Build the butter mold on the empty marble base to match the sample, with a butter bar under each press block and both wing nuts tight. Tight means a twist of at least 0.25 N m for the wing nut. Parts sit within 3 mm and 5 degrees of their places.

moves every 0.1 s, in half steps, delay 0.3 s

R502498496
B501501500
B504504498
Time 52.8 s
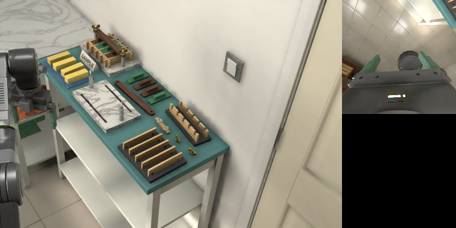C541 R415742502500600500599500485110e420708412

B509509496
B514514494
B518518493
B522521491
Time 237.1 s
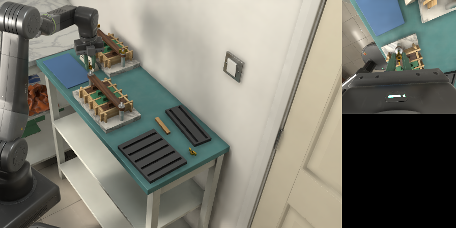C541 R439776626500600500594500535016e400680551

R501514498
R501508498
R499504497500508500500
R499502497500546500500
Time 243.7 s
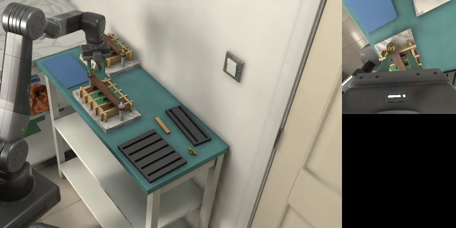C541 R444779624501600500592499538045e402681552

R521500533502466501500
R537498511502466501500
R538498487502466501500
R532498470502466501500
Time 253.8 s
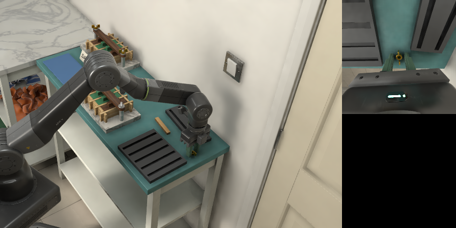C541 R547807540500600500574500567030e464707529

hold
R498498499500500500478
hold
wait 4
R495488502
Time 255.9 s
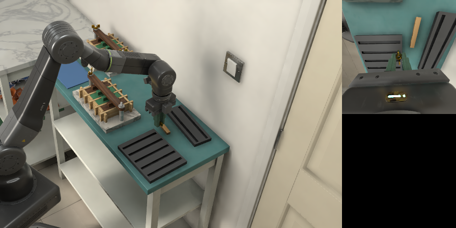C541 R509785560500600500574500567016e432682531

R413464544
R421470539
R433482531
R446494525
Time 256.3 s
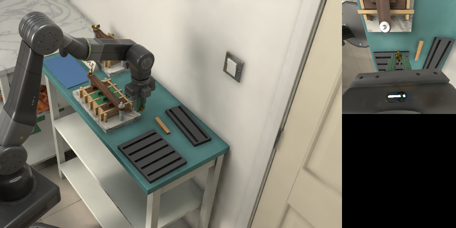C541 R492778569501600500575500567016e421677531

R462500519
R476500512
R487500505
hold
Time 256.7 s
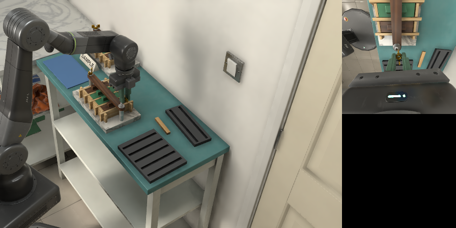C541 R478775577501600500575500567016e411673529

hold
R498498499
hold
R499504497
R499512497
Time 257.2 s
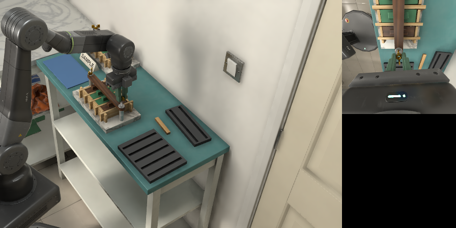C541 R476775578500600500575500567016e410673529

R499516497
R499518497
R499518497
R498516499
R498512499
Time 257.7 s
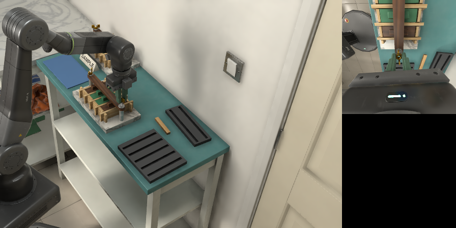C541 R476778577500600500575500567016e411674530

R498508499
R498504499500524500500
R498500499500568500500
R498500499500600500500
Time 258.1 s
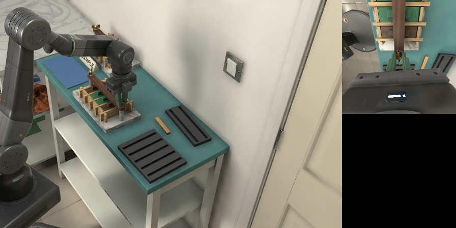C541 R476781577500600500575500567016e412674531

R498500499500608500500
R498500499501608498500
R498500499501610498500
R498500499500610500500
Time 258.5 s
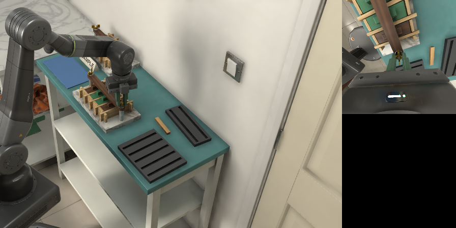C541 R476782577500600500598500518016e412674531

R498500499500610500500
R498500499500610500500
R498500499500610500500
R498500499501584498500
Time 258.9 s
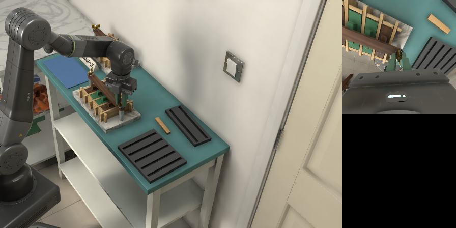C541 R476782577500600500586500449016e412674531

R498500499501540498500
R498500499500510500500
hold
hold
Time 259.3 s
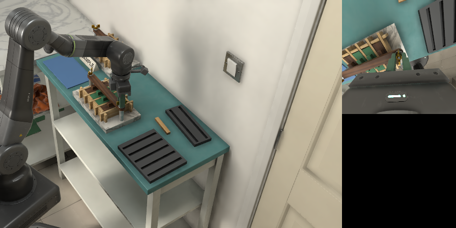C541 R476782577500600500524500403016e412674531

R498500499500500500530
hold
hold
hold
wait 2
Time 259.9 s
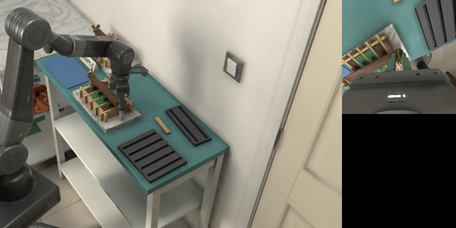C541 R476782577500600500523500403024e412674531

R499494497
R501482498
R515480495500492500500
R542486487500478500500
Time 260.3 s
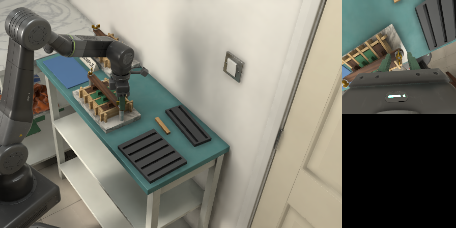C541 R476782577500600500523500403046e412674531

R549494475500468500500
R532498464500466500500
R505498461500466500500
R484498461500466500500
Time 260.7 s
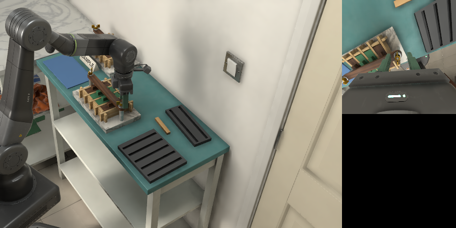C541 R482779575500600500533500406046e415675531

R467500471500466500500
R458500487498464499500
R463498511498464499500
R477500534500466500500
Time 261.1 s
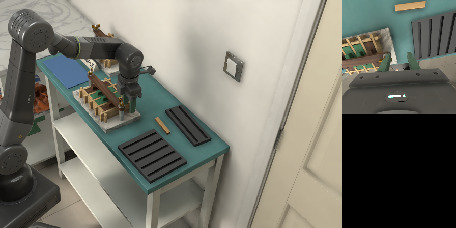C541 R482779568500600500556500417046e412673527

R496500546500466500500
R517500553500466500500
R535500547502466501500
R546500530502466501500
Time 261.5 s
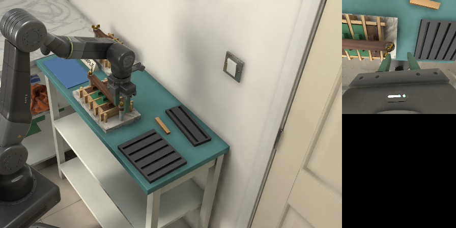C541 R477779571500600500576500435045e411673528

R542500502500466500500
R530498480501466498500
R513498462501466498500
R494498456501466498500
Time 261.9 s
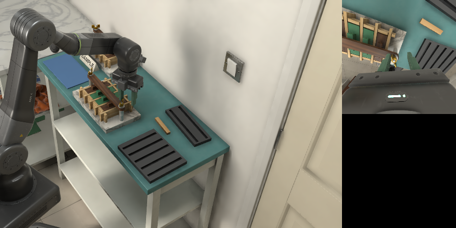C541 R484779579499600500590500457046e417677534

R478500465500466500500
R464498483500464500500
R461500510498464499500
R463500532498466499500
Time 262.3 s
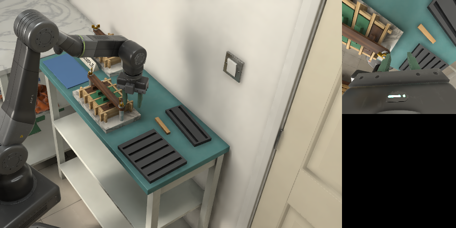C541 R486779573500600500598500482046e416675530

R477500551499466502500
R495498559499466502500
R514498551502466501500
R526500530502466501500
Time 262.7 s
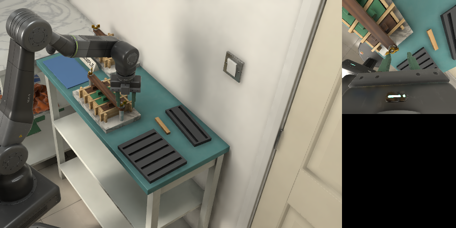C541 R479779576501600500600499509046e413675532

R534500506502466501500
R535500482501466498500
R523498464501466498500
R505498457501466498500
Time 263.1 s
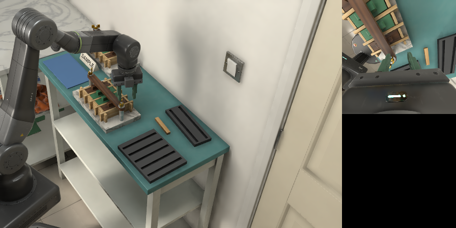C541 R482779585500600500594500534046e417678537

R483498463500466500500
R463498480500466500500
R449500503498464499500
R447500524498464499500
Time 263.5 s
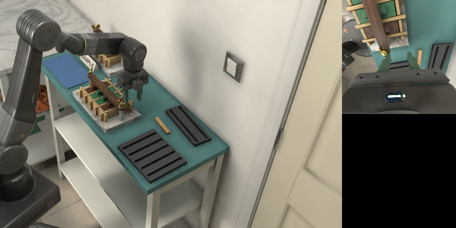C541 R486780578500600500582500557045e417676533

R457500541499466502500
R476498548499466502500
R500498541500466500500
R521500528500466500500
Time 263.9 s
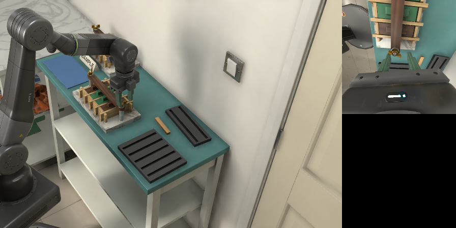C541 R477780580501600500564500577046e412675533

R535500510502466501500
R541500491502466501500
R530498474501466498500
R510500461501466498500
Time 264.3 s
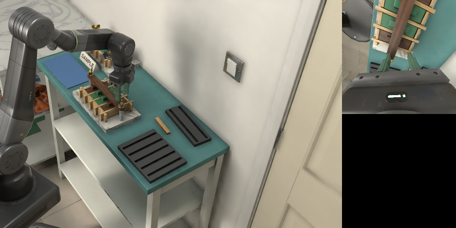C541 R478780588500600499541501591046e415677537

R482498460500466500500
R461498469500466500500
R458502476500464500500
R473508480500462500500
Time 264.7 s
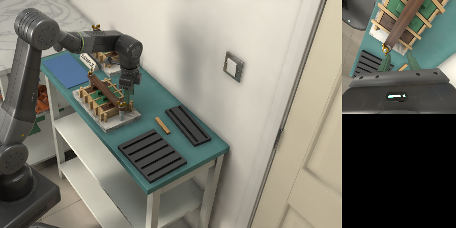C541 R482780583500600500517500599045e415676534

R492512488500462500500
R499512491498464499500
R498508495500472500500
R497502497500486500500
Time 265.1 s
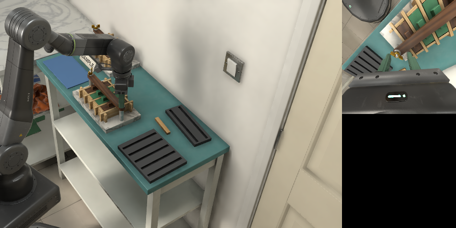C541 R476781578500600500489500599046e412674531

hold
hold
hold
hold
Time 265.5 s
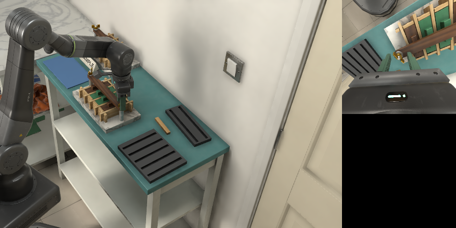C541 R476783577500600500472500596046e412675532

R501500498
hold
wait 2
R498498499500500500462
hold
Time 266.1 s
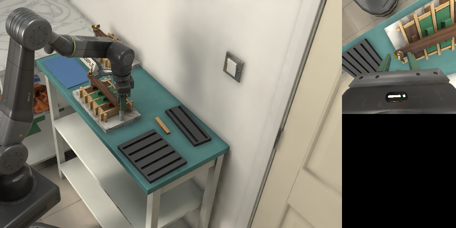C541 R476783577500600500472500596046e412675532

hold
hold
hold
R499498497
R499498497500522500500
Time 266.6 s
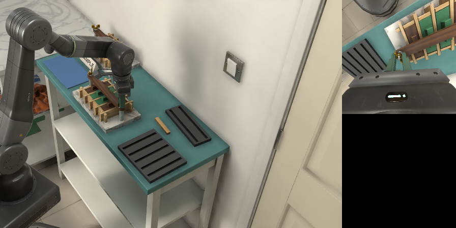C541 R476783577500600500472500596015e412675532

R499498497500564500500
R499498497500592500500
R499498497500600500500
R499498497500600500500
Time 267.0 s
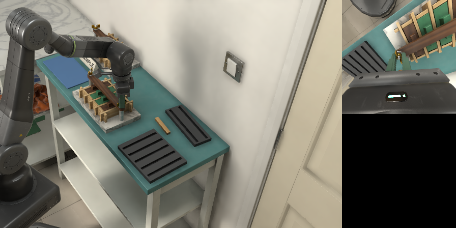C541 R476783577500600500494500600015e412675532

R499498497500602500500
R499498497500602500500
R498498499500600500500
R498498499500600500500
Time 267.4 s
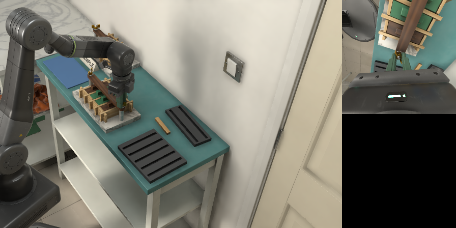C541 R476783577500600500557500582015e412675532

R500498500500602500500
R501498498500602500500
R501498498500602500500
R500498500501580498500
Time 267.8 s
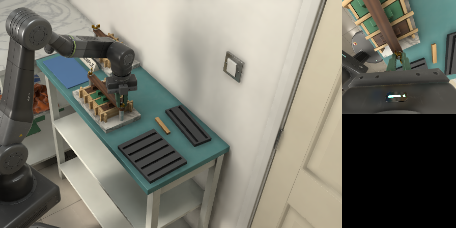C541 R476783577500600500599500510015e412675532

R501498498501540498500
R501498498500514500500
hold
hold
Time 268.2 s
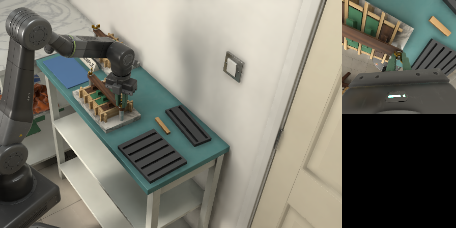C541 R476783577500600500592500460016e412675532

R501498498501504498515
hold
hold
R501498498500504500500
hold
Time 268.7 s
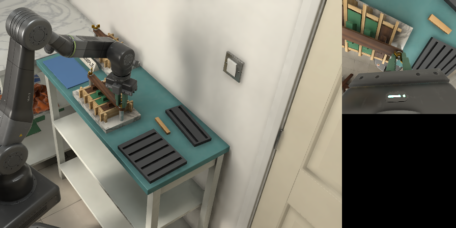C541 R476783577500600500591500458016e412675532

hold
R498492499
R498478499
R495460502
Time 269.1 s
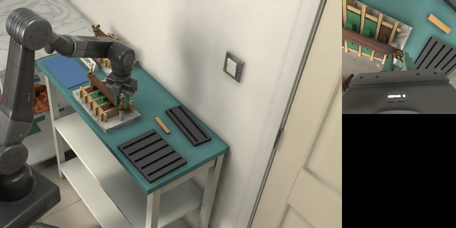C541 R476783577500600500590500457031e412675532

R491446507
R484438517
R477434529
R471438533
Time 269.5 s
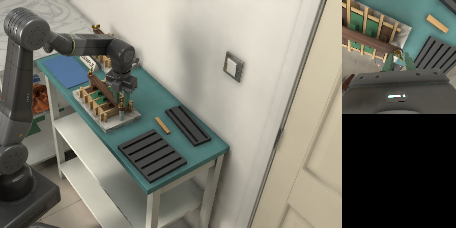C541 R476777578500600500590500457031e410673529

R471444533
R477452529
R481462525
R485474515
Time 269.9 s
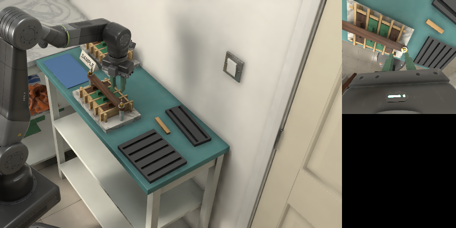C541 R471763584500600500590500457031e405672527

R490484509
R494492504
R497496501
hold
